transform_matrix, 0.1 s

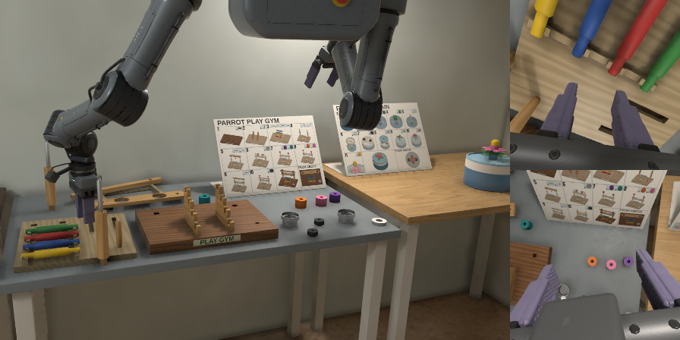R 408 -257 435, 47 17 -87, 34 -94 0, 94. L 248 504 90, 0 0 -100, 94 33 0, 42. Base. Camera -1145 481 615, 91 -30 -28, -31 -95 3
right matrix: 0.814 0.342 0.470 0.408 0.297 -0.940 0.169 -0.257 0.500 0.002 -0.866 0.435; gripper: 0.094
left matrix: -0.332 0.943 0.001 0.248 0.943 0.332 -0.002 0.504 -0.003 0.000 -1.000 0.090; gripper: 0.042
base: 0.000 0.000 0.000

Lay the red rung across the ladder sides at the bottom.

left matrix: -0.181 0.984 0.000 0.255 0.984 0.181 -0.003 0.554 -0.003 0.000 -1.000 0.083
